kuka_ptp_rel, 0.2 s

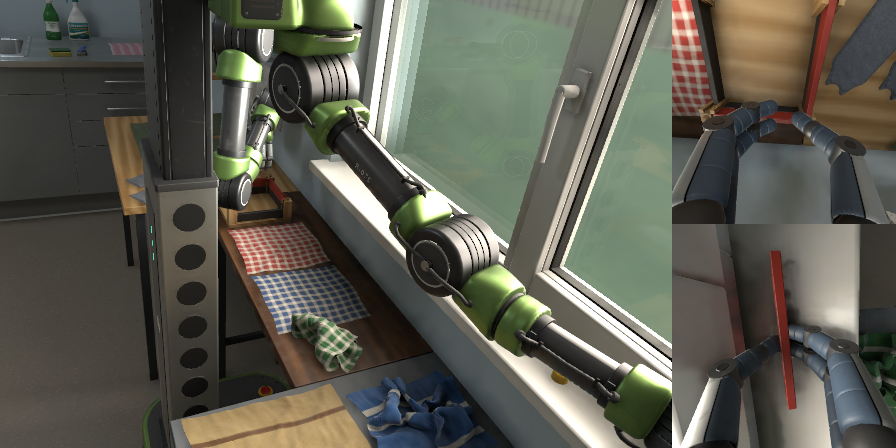R joints 74 60 29 60 -62 85, 413 -953 223, 34 -32 -88, -93 -1 -36, 3, tips 0 -10 144, 12 11 146, -12 10 147. L joints 53 -19 140 -23 -87 -149, 217 469 144, 0 0 -100, 0 100 0, 16, tips 0 17 146, 12 -15 146, -12 -15 146. Torso joints 629. Base. Camera -274 -1057 822, 40 78 -48, 91 -41 10

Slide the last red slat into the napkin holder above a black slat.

R: PTP_REL {A1 0.37, A2 -1.62, A3 5.85, A4 -1.73, A5 -2.48, A6 3.85}
R: GRIP(0.0)
L: GRIP(15.7)
